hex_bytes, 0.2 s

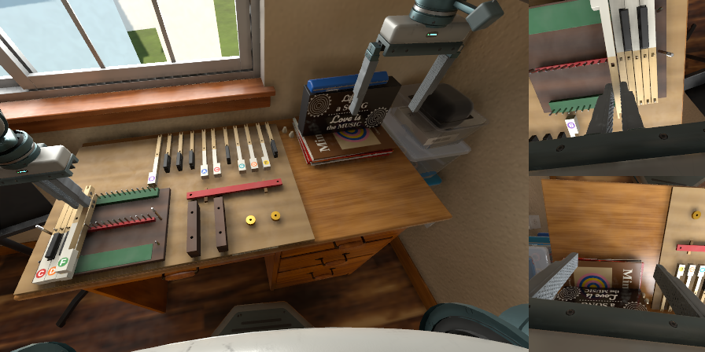R 269 295 422, 0 100 0, -100 0 -8, 128. L -456 473 281, 0 100 1, -98 0 -19, 12. Base. Camera 576, 0 79 61, 100 0 0

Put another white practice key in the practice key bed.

800800800800800800000804800804800800800F0A800800800
